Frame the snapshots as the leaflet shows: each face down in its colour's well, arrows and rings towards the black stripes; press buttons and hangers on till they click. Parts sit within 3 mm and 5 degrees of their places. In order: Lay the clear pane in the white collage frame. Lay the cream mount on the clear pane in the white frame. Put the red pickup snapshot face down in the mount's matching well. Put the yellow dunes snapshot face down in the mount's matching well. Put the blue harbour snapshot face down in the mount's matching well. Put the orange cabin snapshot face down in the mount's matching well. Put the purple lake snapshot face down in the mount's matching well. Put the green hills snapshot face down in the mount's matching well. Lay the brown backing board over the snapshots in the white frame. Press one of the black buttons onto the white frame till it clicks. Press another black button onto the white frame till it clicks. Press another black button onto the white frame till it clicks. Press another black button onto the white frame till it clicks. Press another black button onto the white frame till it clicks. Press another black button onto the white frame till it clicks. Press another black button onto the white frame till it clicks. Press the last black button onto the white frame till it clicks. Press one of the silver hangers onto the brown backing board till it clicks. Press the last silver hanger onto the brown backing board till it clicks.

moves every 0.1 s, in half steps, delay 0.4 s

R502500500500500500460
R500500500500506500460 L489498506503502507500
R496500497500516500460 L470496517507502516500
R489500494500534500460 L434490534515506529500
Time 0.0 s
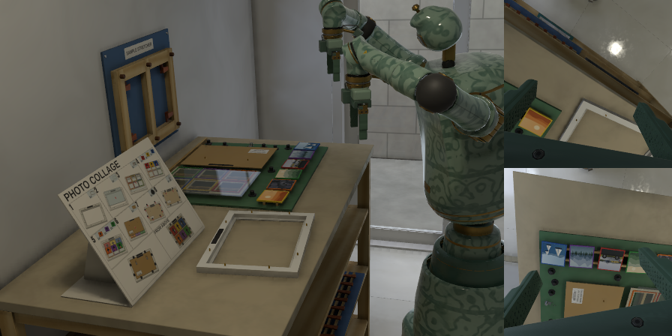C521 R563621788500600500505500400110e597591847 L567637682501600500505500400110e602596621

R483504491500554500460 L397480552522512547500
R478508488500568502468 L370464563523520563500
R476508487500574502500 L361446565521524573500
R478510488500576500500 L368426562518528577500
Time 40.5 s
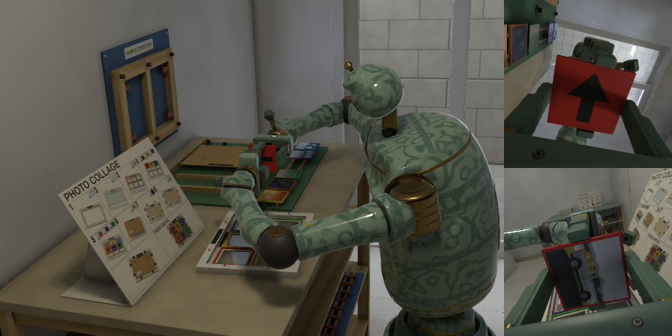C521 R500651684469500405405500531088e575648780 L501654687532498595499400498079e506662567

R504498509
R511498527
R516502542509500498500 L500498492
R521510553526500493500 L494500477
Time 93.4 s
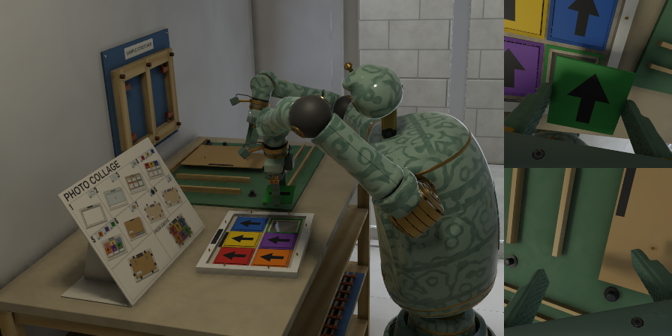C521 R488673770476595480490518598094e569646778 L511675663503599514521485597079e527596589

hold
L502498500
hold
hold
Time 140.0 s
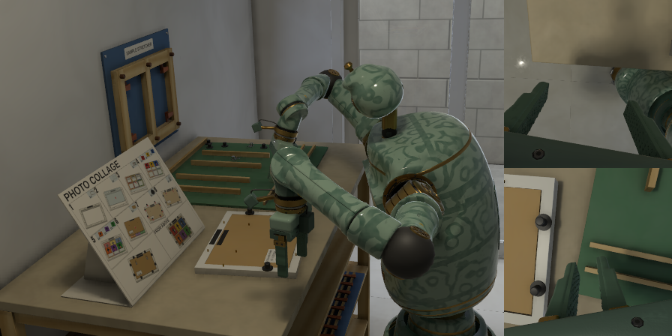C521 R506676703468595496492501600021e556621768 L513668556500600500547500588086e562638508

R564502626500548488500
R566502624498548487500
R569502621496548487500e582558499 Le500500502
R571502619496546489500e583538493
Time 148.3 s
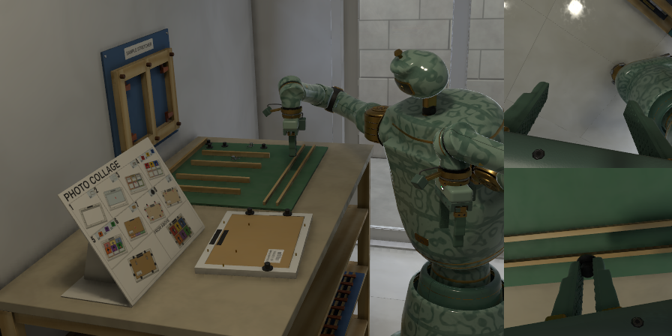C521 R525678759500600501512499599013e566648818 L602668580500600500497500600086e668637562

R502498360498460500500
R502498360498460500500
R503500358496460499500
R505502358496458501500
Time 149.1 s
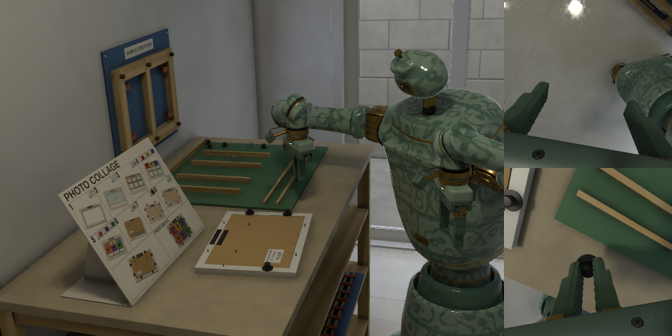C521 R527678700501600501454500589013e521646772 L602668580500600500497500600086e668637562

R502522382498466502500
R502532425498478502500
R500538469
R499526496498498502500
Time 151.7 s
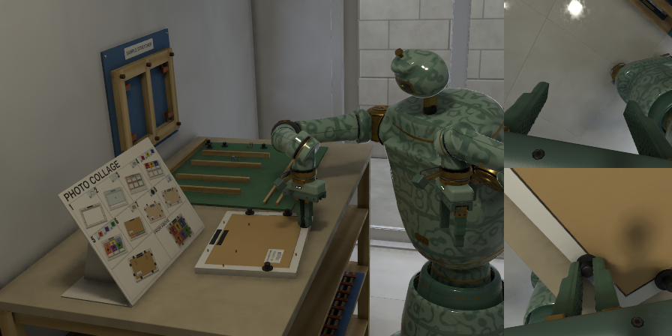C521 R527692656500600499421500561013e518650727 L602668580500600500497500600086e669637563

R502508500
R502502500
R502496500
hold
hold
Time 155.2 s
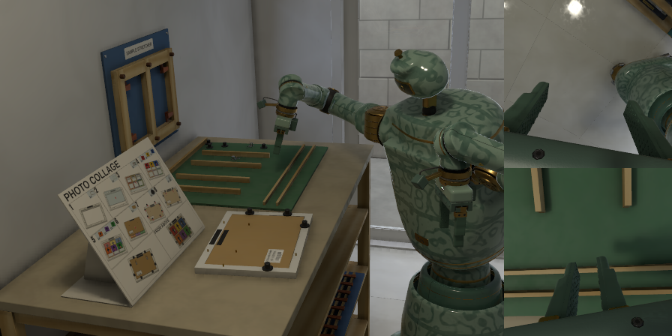C521 R511674764474597503516501599021e561648816 L602668580500600500497500600086e669637562

R486502640506538509500e544502506
R486504640508538510500e534504504
R486508636509538508500
R488518628507536507500
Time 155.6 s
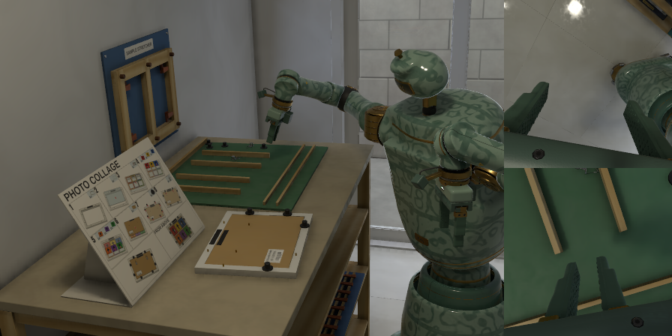C521 R507674792471595514543500590021e578649821 L602668580500600500497500600086e669637562

R489530610507530505500e514496501
R493536568506518503500e508502501
R499536526504508503500
R501524506
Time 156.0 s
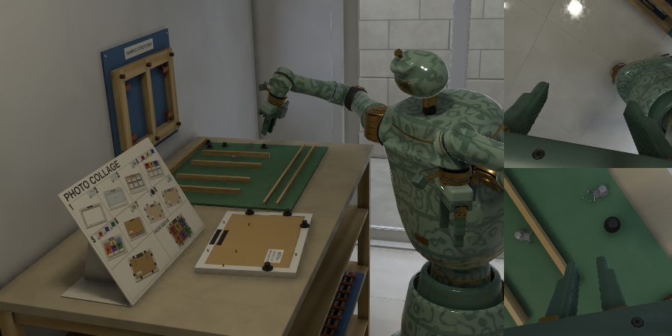C521 R503676821471592525566500575021e586649823 L602668580500600500497500600086e669637562

R502510500502500500500
R500500500
hold
hold
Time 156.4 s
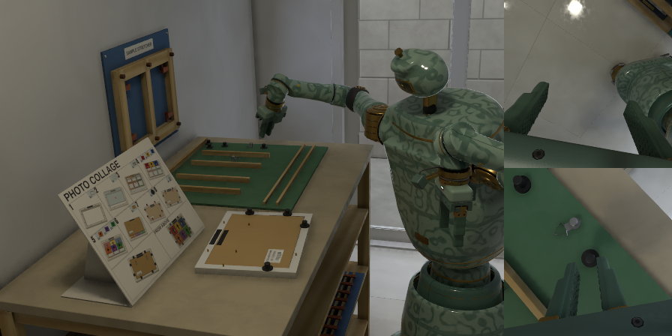C521 R502683832472591531574500567021e588650823 L602668580500600500497500600086e669637563

hold
R495516505
R492530509
R492536511
R494534509
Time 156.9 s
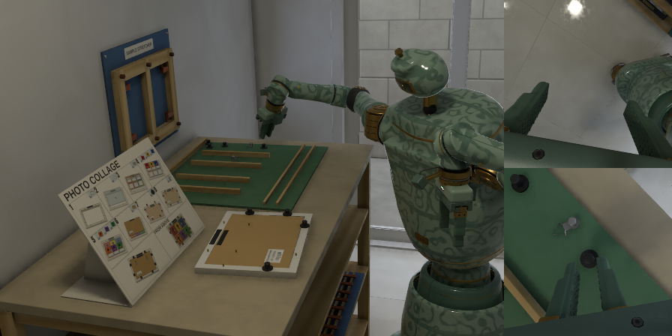C521 R502684833472591531574500567021e588650823 L602668580500600500497500600086e669637563

R497528506
R500518502
R500510500
hold
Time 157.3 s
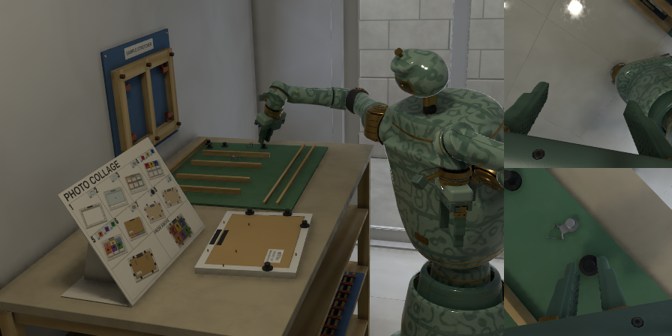C521 R500690834472591531574500567021e588652823 L602668580500600500497500600086e669637563

hold
hold
R500500500500500500479
hold
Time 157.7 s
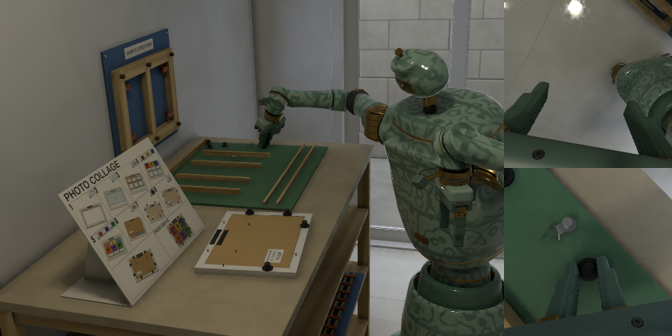C521 R500693835471591531574500567021e588652823 L602668580500600500497500600086e669637563

hold
hold
hold
hold
hold
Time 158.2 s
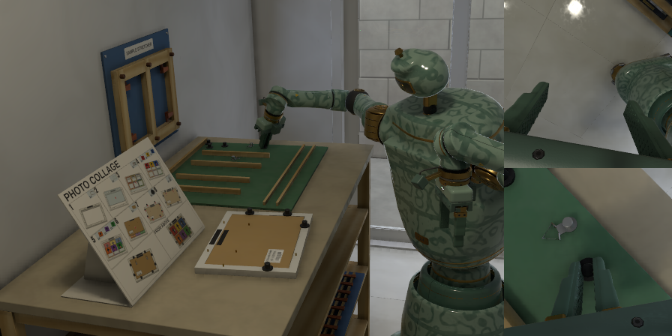C521 R500693834471591531574500567013e588653823 L602668580500600500497500600086e669637563

hold
R502490500
R502472500
R501452482e494490499
R504438448500498500500e490486498
R505442409500494500500e484482497
R508462381500492498500e478486498
R511482368498492498500e466492496
R510490361498490500500e456494494
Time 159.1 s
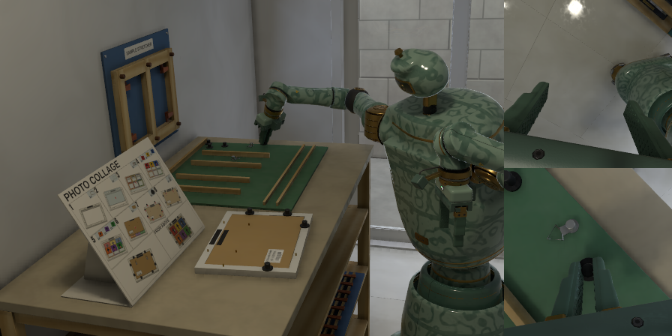C521 R500688833471591531574500567013e587651823 L602668580500600500497500600086e669637562

R510494361498488500500e445494490
R510496361498488500500e430496483
R510496361498486500500
R510496359498484500500
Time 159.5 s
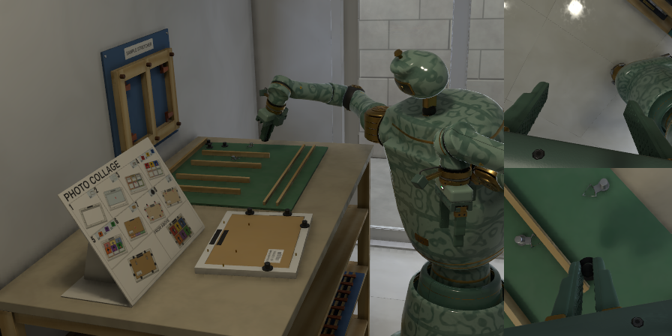C521 R502679810470591530570500571013e583648822 L602668580500600500497500600086e668637562

R510496359498482500500
R510498359498480500500
R510498359498476498500e388504428
R511498358498472498500e394488413
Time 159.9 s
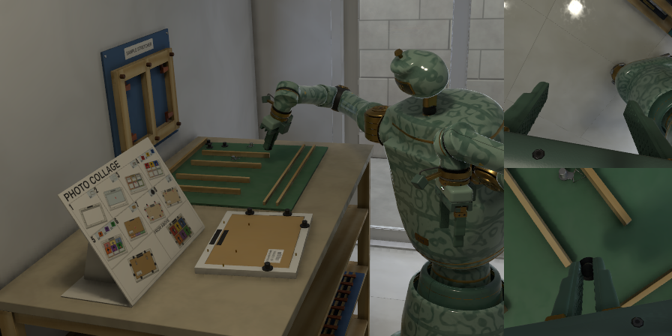C521 R505678781467590527564500577013e569647819 L602668580500600500497500600086e668637562

R511494356500470500500e404472406
R511496358500468500500e417462401
R511498358498466500500e432456399
R511498358496462499500e446452396
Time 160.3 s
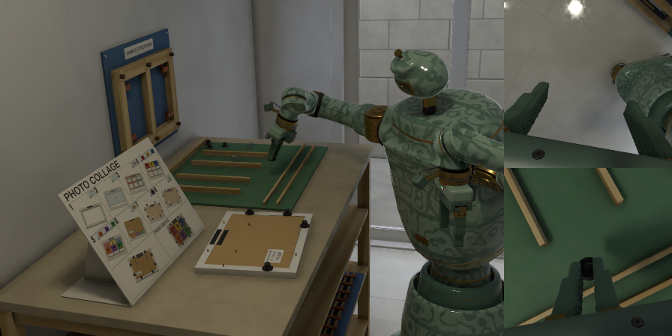C521 R507677752464591522552500585013e546649806 L602668580500600500497500600086e668637562

R511498358498458502500e455458394
R511498358498456502500e462476391
R511498358498454500500e470488392
R513500356498450500500
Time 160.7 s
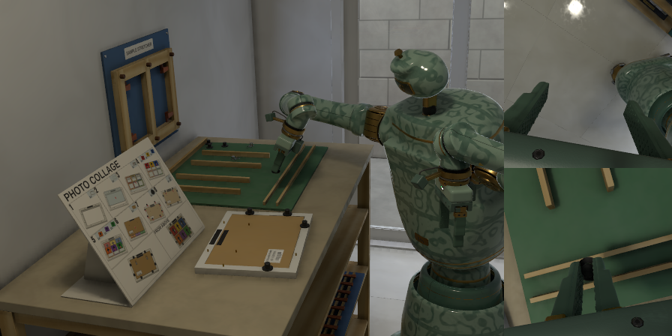C521 R509677722460591514531499595013e528641785 L602668580500600500497500600086e669637562

R513500356496448499500
R513500356496446499500
R513500356498444502500
R515502356498442502500
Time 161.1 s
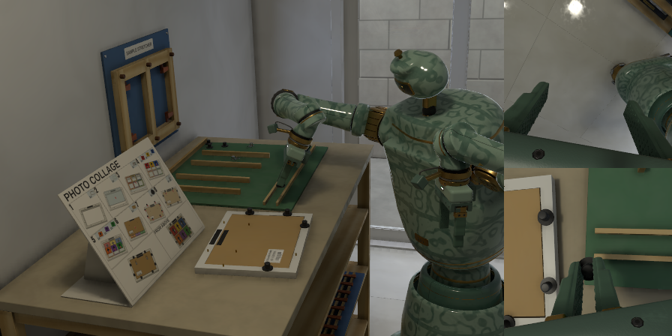C521 R512677692458591501500499600013e519634761 L602668580500600500497500600086e668637562

R515504356498440502500
R515506356496440499500
R516510363496440501500
R515516368498442502500
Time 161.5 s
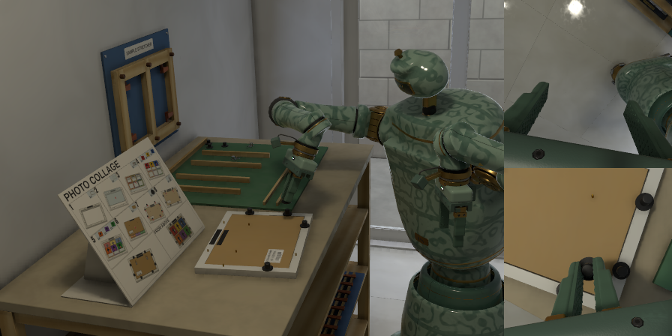C521 R515677661461591485462499593013e518635739 L602668580500600500497500600086e669637562

R511526400498456502500
R506536448498476502500
R501532486
hold
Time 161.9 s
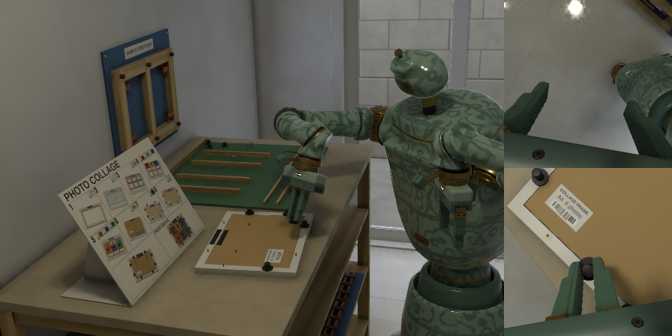C521 R519678631472591470427500568013e521639719 L602668580500600500497500600086e669637562

R500504500498500500500
hold
hold
R492502488
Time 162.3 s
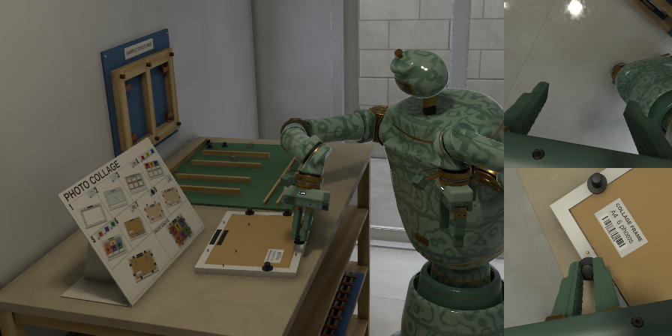C521 R520685618478591464414500551013e525644709 L602668580500600500497500600086e669637562

R486508477
R490514480
R494516489
R496514497
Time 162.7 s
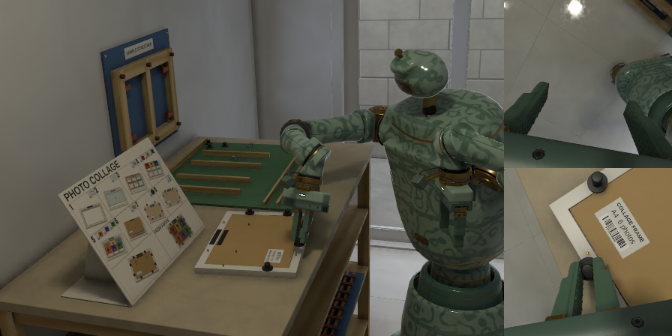C521 R520685618479591463414500551013e525645709 L602668580500600500497500600086e669637562

R500512500
hold
hold
hold
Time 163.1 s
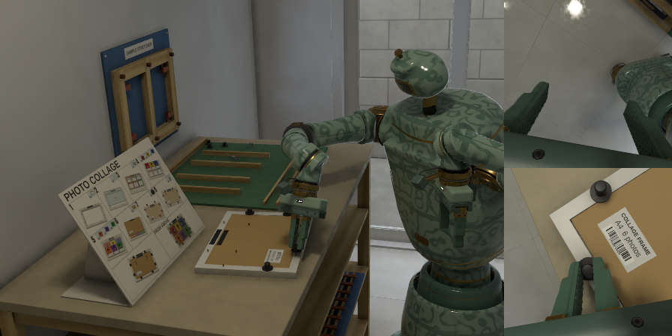C521 R518688614479591464414500551013e526646706 L602668579500600500497500600086e669637562

R500508502
R500514502
R502518500
R502524500
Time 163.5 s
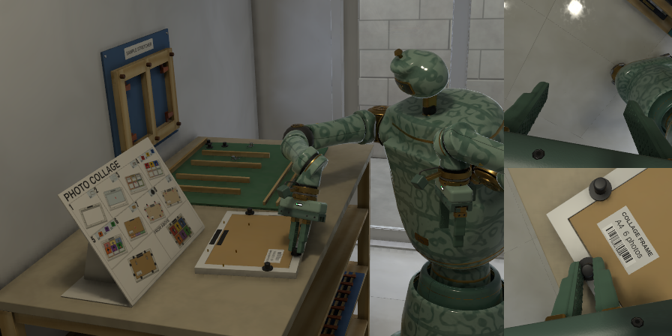C521 R518690613479591464414500551013e526647706 L602668580500600500497500600086e669637562

R502526500
hold
hold
R502530502
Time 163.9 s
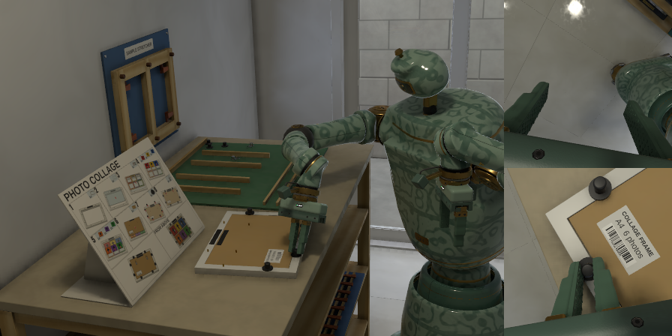C521 R518691613478590462414500551013e526648706 L602668580500600500497500600086e669637562

R502532502
R502532502
R502532500
hold
hold
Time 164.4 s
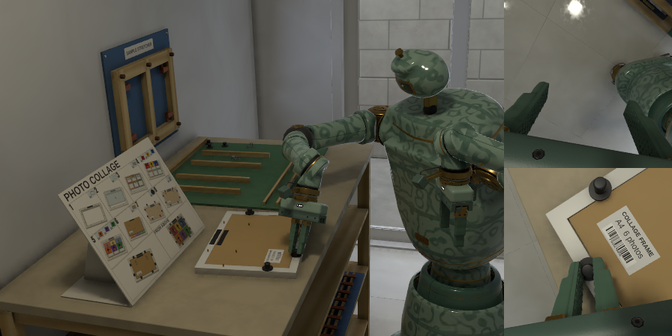C521 R518691613477590462414500551013e526648706 L602668580500600500497500600086e669637562

R502520502
R502510502
R502502502
R502496502
R502494500
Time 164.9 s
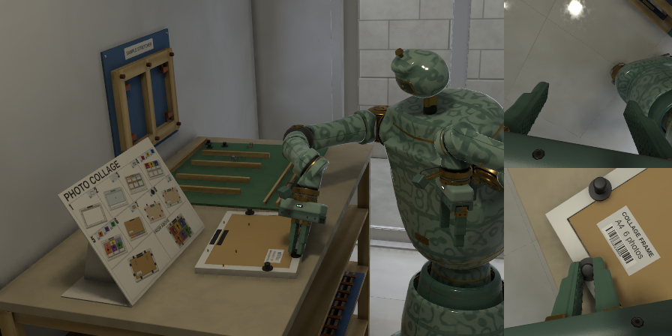C521 R518691613477590462414500551013e526649706 L603668580500600500497500600086e669637562

hold
hold
hold
R502496502500500500510
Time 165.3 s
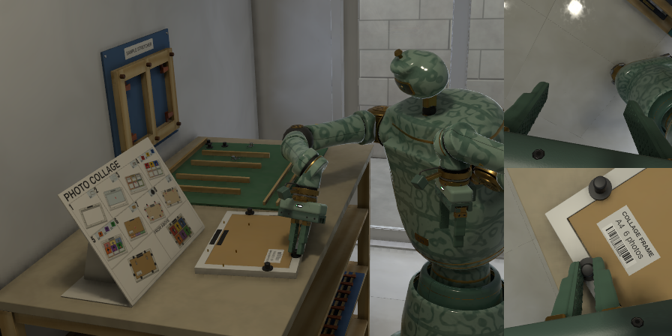C521 R518691613478590463414500551013e526648706 L602668580500600500497500600086e669637562

R502496502500500500508
hold
hold
hold
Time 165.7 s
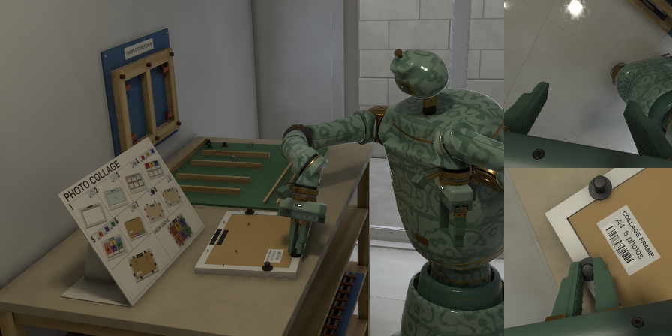C521 R518691613479591464414501551013e526648706 L602668580500600500497500600086e669637562

hold
R500496500
R500482500
R499464506500502500500
R494448533500508502500
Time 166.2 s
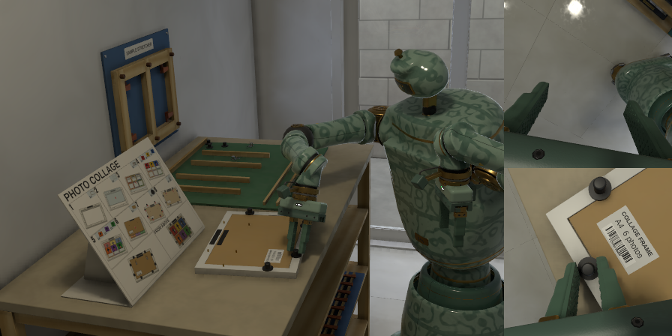C521 R518690614479591464414501551021e526647706 L602668580500600500497500600086e669637562

R485442568500514502500e475472556
R477456599498520502500
R471476621498526502500
R469488631498528500500
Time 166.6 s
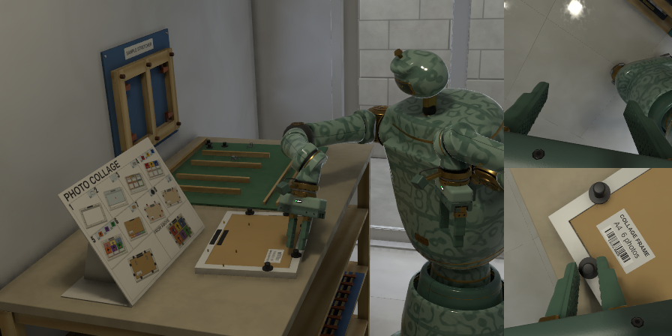C521 R518686614479591464414501552021e526645706 L602668580500600500497500600086e669637562

R471492633500528500500
R471494631500528502500
R471494633500528502500
R471496633500528500500
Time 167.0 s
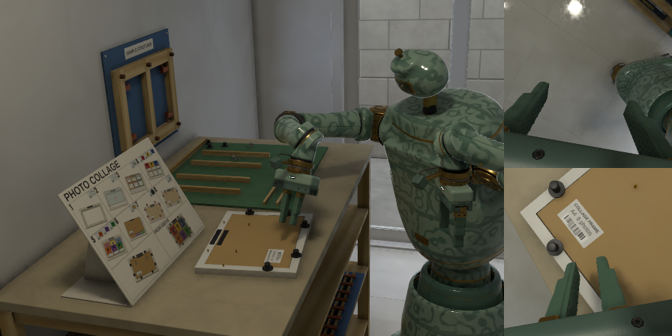C521 R513677633472590466423500563021e520640723 L602668580500600500497500600086e669637563

R471496633500528500500
R471496633502528502500
R471496633502528502500
R470498635500528502500
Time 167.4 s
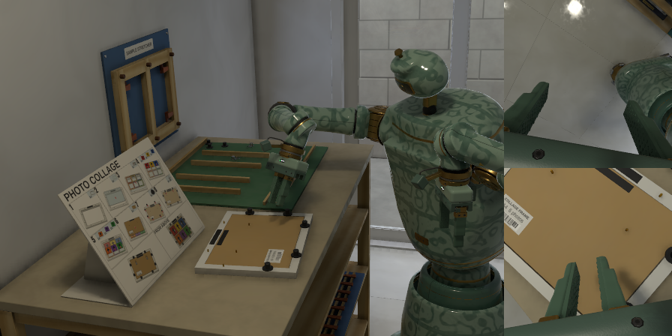C521 R506676661464589470437501578021e517640748 L602668580500600500497500600086e669637562

R470498635500528502500
R470498635502528502500
R470496635502530502500
R472496635502530502500
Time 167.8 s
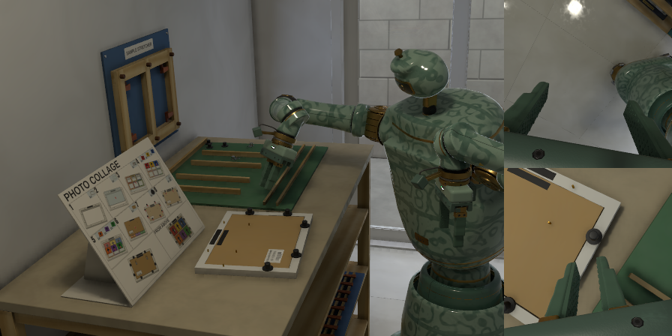C521 R500675688458588478454500589021e521640772 L602668580500600500497500600086e669637563

R472498635502528502500
R472498635501528504500
R470498635501528504500
R472498635502528502500
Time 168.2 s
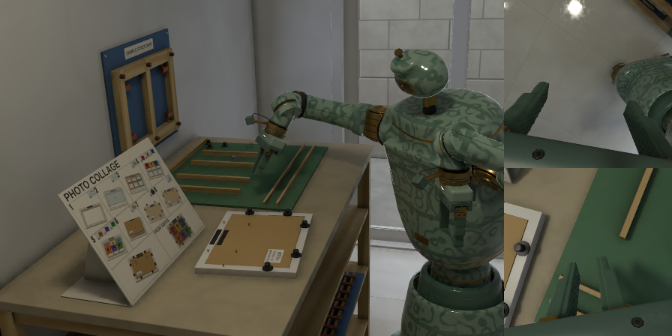C521 R493675716453587486473501596021e533643793 L602668580500600500497500600086e669637563

R472500635502530502500
R472500635502530502500
R472498635501528504500e548514527
R475500634501528504500e541516522
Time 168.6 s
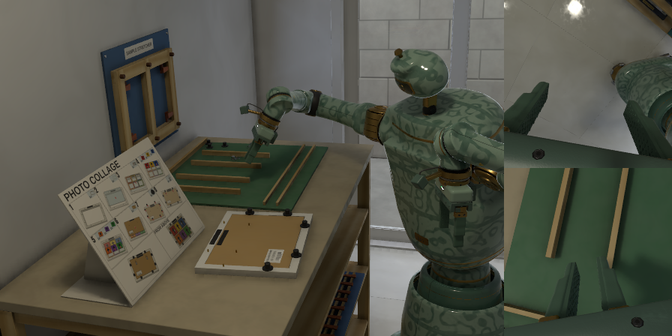C521 R486674745449586496493500600021e548647808 L602668580500600500497500600086e669637563

R475500634504528503500
R474500636504528503500
R475500634502528502500
R473502633501528504500
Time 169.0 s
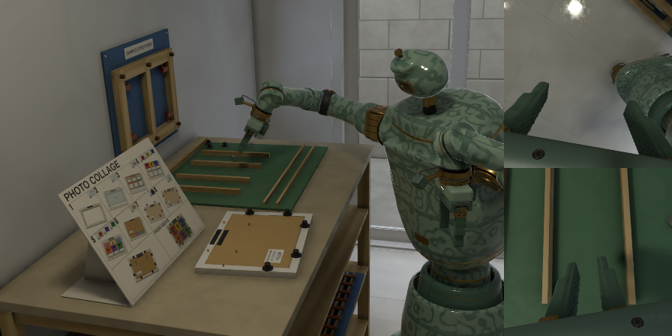C521 R480674773448585507514501599021e560650815 L602668580500600500497500600086e669637562

R473502633503528505500
R474504636504530503500e488506498
R475508632504528503500
R477518620504526503500
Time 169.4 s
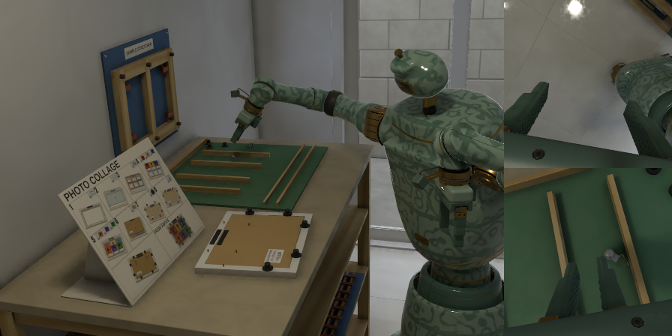C521 R474674801449584518534500594021e566651818 L602668580500600500497500600086e669637562

R483530603504522503500
R488536563504514503500
R496536524
R500524502
